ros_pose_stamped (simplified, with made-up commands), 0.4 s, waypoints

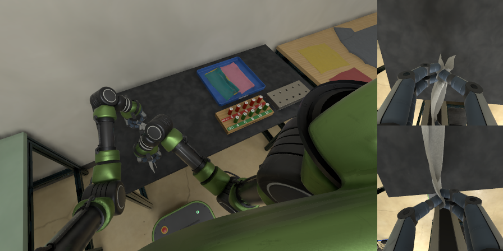R 395 6 131, 0 0 -100, -1 -100 0, 0, tips 0 -4 141, 12 7 144, -12 5 144. L 592 4 134, 0 0 -100, -1 -100 0, 0, tips 0 5 142, 12 -8 144, -12 -7 144. Base. Camera 94 -29 861, 45 -22 -86, -43 -90 0
right_pose: {position: {x: 0.3949, y: 0.0055, z: 0.1312}, orientation: {x: -1.000, y: 0.004, z: 0.000, w: 0.001}}
right_gripper: {position: 0.0000}
right_thumb: {thumb_x: 0.0000, thumb_y: -0.0044, thumb_z: 0.1409}
right_index: {index_x: 0.0115, index_y: 0.0066, index_z: 0.1441}
right_middle: {middle_x: -0.0115, middle_y: 0.0052, middle_z: 0.1435}
left_pose: {position: {x: 0.5920, y: 0.0039, z: 0.1339}, orientation: {x: -1.000, y: 0.005, z: 0.001, w: 0.002}}
left_gripper: {position: 0.0000}
left_thumb: {thumb_x: 0.0000, thumb_y: 0.0054, thumb_z: 0.1419}
left_index: {index_x: 0.0115, index_y: -0.0077, index_z: 0.1441}
left_middle: {middle_x: -0.0115, middle_y: -0.0069, middle_z: 0.1442}
base: {forward: 0.0000, left: 0.0000, turn_left: 0.000}

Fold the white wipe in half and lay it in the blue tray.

right_pose: {position: {x: 0.3935, y: -0.0525, z: 0.1490}, orientation: {x: -1.000, y: 0.004, z: 0.001, w: -0.001}}
right_gripper: {position: 0.0001}
right_thumb: {thumb_x: 0.0000, thumb_y: 0.0142, thumb_z: 0.1299}
right_index: {index_x: 0.0115, index_y: -0.0099, index_z: 0.1359}
right_middle: {middle_x: -0.0115, middle_y: -0.0101, middle_z: 0.1355}
left_pose: {position: {x: 0.5920, y: -0.0541, z: 0.1484}, orientation: {x: -1.000, y: 0.005, z: 0.001, w: 0.001}}
left_thumb: {thumb_x: 0.0000, thumb_y: -0.0149, thumb_z: 0.1299}
left_index: {index_x: 0.0115, index_y: 0.0088, index_z: 0.1360}
left_middle: {middle_x: -0.0115, middle_y: 0.0101, middle_z: 0.1352}
base: {forward: 0.0000, left: -0.0001, turn_left: 0.000}
